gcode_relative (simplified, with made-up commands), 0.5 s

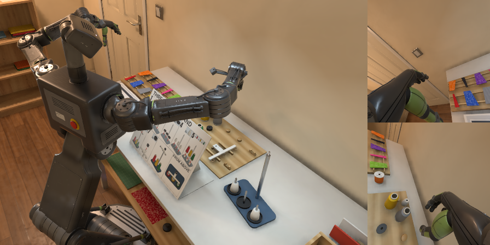R 604 -350 197, -1 0 -100, 92 39 -1, 42, tips 15 18 125, 23 75 126, 6 75 125, -10 40 66, -22 39 60. L 543 370 330, 26 0 -96, -96 1 -26, 96, tips 15 12 123, 21 -106 124, 4 -106 125, -13 -107 122, -28 -104 102. Base. Camera -579 -866 1008, 66 44 -61, 57 -82 2

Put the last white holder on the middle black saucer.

T1 G91 G1 X49.3 Y82.0 Z-75.9 A-0.2 B-0.2 C-11.9 S42.0
T2 G91 G1 X0.3 Y1.6 Z-0.6
